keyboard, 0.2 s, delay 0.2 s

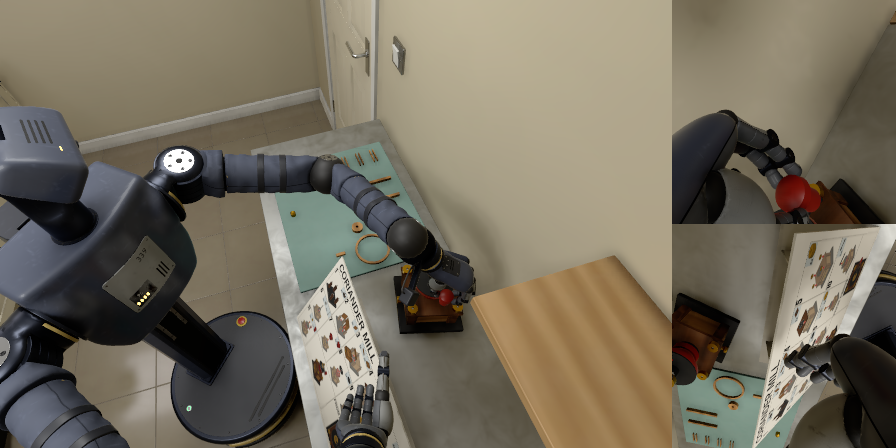R 27 646 145, 17 24 96, -10 97 -23, 96, tips 15 -12 123, 21 106 124, 4 106 125, -13 107 122, -28 104 102. L 190 771 341, 2 100 7, -97 0 24, 22, tips 15 -26 124, 25 -63 126, 6 -63 125, -10 -43 56, -22 -42 51. Base. Camera 1019, -6 82 57, 100 7 0

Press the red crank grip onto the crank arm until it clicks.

L> x15 thumb -1 8 3 index 1 -3 2 middle 0 -3 1
